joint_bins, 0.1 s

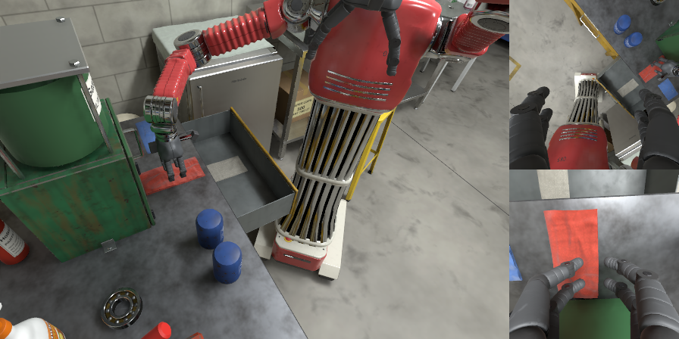R joints 41 63 -40 87 -111 92 151, 483 -493 927, 0 0 -100, 72 69 0, 30, tips 18 -23 147, 18 22 147, -18 22 147, -18 -23 147. L joints 124 -6 -80 51 -66 114 -25, 465 -76 1390, 0 0 -100, 0 -100 0, 126, tips 18 74 147, 18 -74 147, -18 -74 147, -18 74 147. Torso joints 519. Camera 1027 -123 1654, -65 -13 -75, -27 96 7

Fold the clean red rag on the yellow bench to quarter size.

127 128 128 127 128 127 127 60 128 128 128 128 128 128 128 128 128 128 128 128 128 128 128 128 128 128 128 255 128 128 128 128 128 128 128 128 128 128 128 128 128
